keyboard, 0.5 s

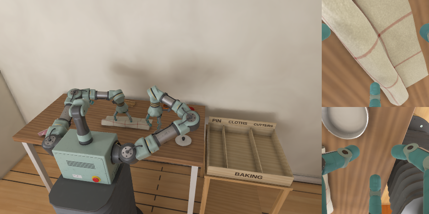R -51 839 1055, 0 100 -1, -51 -1 -86, 49, tips 0 -32 146, 28 16 147, -28 16 146. L -306 949 1301, 4 97 26, 16 -26 95, 124, tips 0 70 146, 61 -36 147, -60 -35 147. Base. Camera 1880, -1 55 83, 100 2 0

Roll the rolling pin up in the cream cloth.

L> a1 f5 s4 x1
